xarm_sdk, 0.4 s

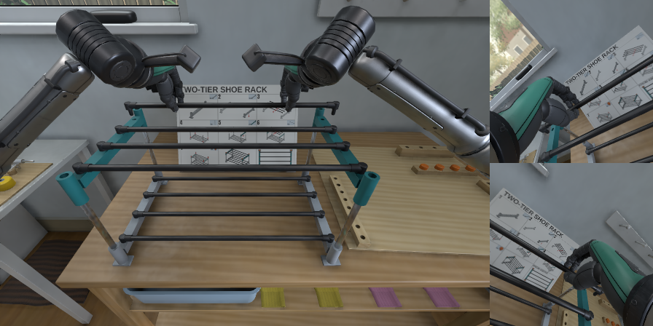R 626 -99 300, 42 -1 -91, 91 0 42, 7, tips 15 34 124, 24 56 125, 6 56 124, -10 43 56, -22 42 51. L 625 161 299, 43 0 -90, -90 1 -43, 7, tips 15 -35 124, 25 -56 126, 7 -57 125, -11 -43 56, -22 -41 51. Base. Head 0 27. Camera 168 1 469, 80 0 -60, 0 -100 0
right.set_servo_cartesian([625.6, -99.3, 300.0, 155.2, 0.5, 89.6])
right.set_gripper_position(60)
right.move_thumb(15.3, 34.4, 124.1)
right.move_index(24.3, 56.2, 125.3)
right.move_middle(6.3, 56.2, 124.4)
right.move_ring(-10.0, 43.1, 56.2)
right.move_little(-22.0, 42.3, 50.8)
left.set_servo_cartesian([624.9, 161.1, 299.1, -154.8, 0.1, -90.5])
left.set_gripper_position(59)
left.move_thumb(15.4, -34.9, 124.1)
left.move_index(24.6, -56.4, 126.2)
left.move_middle(6.6, -56.7, 125.3)
left.move_ring(-10.5, -43.1, 55.9)
left.move_little(-21.9, -41.4, 50.5)
base.move(0.0, 0.0, 0.0)
head.move(0.1, 27.0)

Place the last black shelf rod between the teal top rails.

right.set_servo_cartesian([648.9, -85.7, 285.4, 154.8, 0.4, 89.5])
right.set_gripper_position(0)
right.move_thumb(18.0, 51.2, 118.2)
right.move_index(22.7, 48.9, 122.5)
right.move_middle(5.7, 48.2, 120.5)
right.move_ring(-10.2, 42.6, 56.0)
right.move_little(-21.6, 42.3, 50.7)
left.set_servo_cartesian([648.2, 174.6, 285.0, -154.5, 0.1, -90.5])
left.set_gripper_position(0)
left.move_thumb(18.0, -52.9, 117.4)
left.move_index(22.3, -46.0, 122.6)
left.move_middle(6.1, -49.8, 122.0)
left.move_ring(-10.8, -43.4, 55.8)
left.move_little(-21.1, -40.6, 51.2)
base.move(0.0, -0.1, 0.0)
